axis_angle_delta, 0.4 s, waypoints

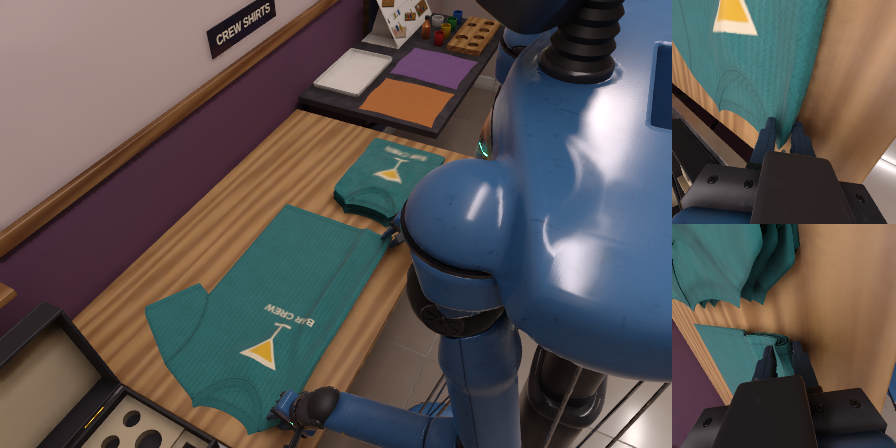R 384 -412 26, 59 -3 -81, -81 3 -59, 24. L 405 209 24, 59 -3 -81, -81 4 -59, 23. Base. Camera 30 598 1144, 33 -63 -70, -90 -44 -3

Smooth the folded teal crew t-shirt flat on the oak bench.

right position: -2.2 0.1 1.5; rotation: 0.07 1.00 0.00 12.4
left position: -2.1 0.1 1.6; rotation: 0.05 1.00 0.01 12.8
